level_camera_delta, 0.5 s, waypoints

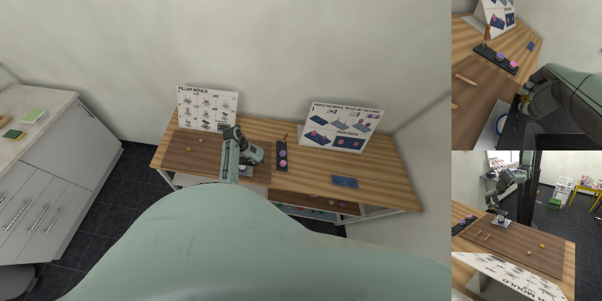R 153 829 437, 0 100 1, 97 0 -24, 18, tips 21 37 149, 32 74 150, 8 75 150, -13 51 68. Camera 979, 0 86 52, 100 0 0

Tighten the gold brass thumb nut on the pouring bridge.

R501500498499529500486t499515496i498492498m500493498
